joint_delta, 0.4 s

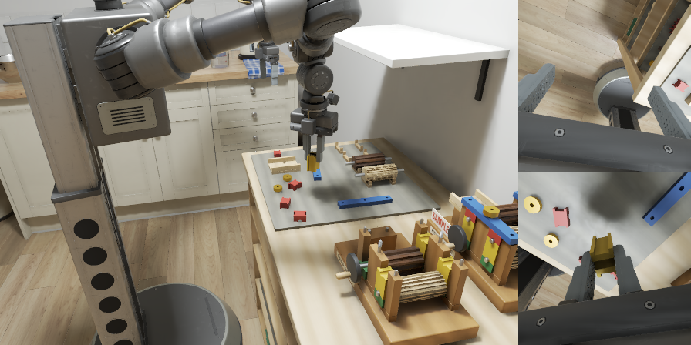R joints 110 29 -123 115 -62 6 -49, 479 -219 140, 1 0 -100, 67 -75 0, 23. L joints 118 34 -125 97 -70 21 149, 552 310 220, 0 0 -100, 0 -100 0, 110. Torso joints 741. Base. Camera 68 -1049 575, 27 85 -46, 95 -32 -5

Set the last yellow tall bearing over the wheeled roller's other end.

R557683471545447510222477 L499500500500501498501500 T501 B500500500
